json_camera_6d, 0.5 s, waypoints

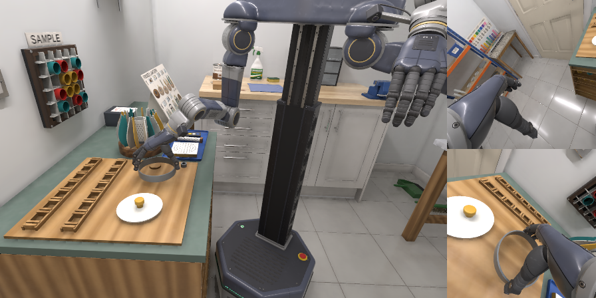R -224 62 819, -8 90 43, -99 -2 -14, 96, tips 16 -21 118, 21 112 121, 4 113 122, -13 110 120, -28 105 102. L 329 -77 477, -5 89 45, 55 -35 76, 96, tips 15 12 123, 21 -106 124, 4 -106 125, -13 -107 122, -28 -104 102. Base. Camera 485, 5 -89 -44
{"right": {"position": [-0.224, 0.062, 0.819], "rotation": [0.122, 0.441, -0.889, -0.989, -0.018, -0.145], "gripper": 0.096, "thumb": [0.016, -0.021, 0.118], "index": [0.021, 0.112, 0.121], "middle": [0.004, 0.113, 0.122], "ring": [-0.013, 0.110, 0.120], "little": [-0.028, 0.105, 0.102]}, "left": {"position": [0.329, -0.077, 0.477], "rotation": [-0.832, -0.285, 0.475, 0.552, -0.347, 0.758], "gripper": 0.096, "thumb": [0.015, 0.012, 0.123], "index": [0.021, -0.106, 0.124], "middle": [0.004, -0.106, 0.125], "ring": [-0.013, -0.107, 0.122], "little": [-0.028, -0.104, 0.102]}, "base": [0.000, 0.000, 0.000]}

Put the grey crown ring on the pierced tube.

{"right": {"position": [-0.247, -0.050, 0.823], "rotation": [0.121, 0.441, -0.889, -0.989, -0.018, -0.144], "gripper": 0.096, "thumb": [0.012, -0.010, 0.121], "index": [0.020, 0.096, 0.125], "middle": [0.004, 0.106, 0.123], "ring": [-0.012, 0.105, 0.122], "little": [-0.028, 0.104, 0.102]}, "left": {"position": [0.329, -0.077, 0.477], "rotation": [-0.832, -0.285, 0.476, 0.552, -0.346, 0.759], "gripper": 0.096, "thumb": [0.015, 0.012, 0.123], "index": [0.021, -0.106, 0.124], "middle": [0.004, -0.106, 0.125], "ring": [-0.013, -0.107, 0.122], "little": [-0.028, -0.104, 0.102]}, "base": [0.000, 0.000, 0.000]}
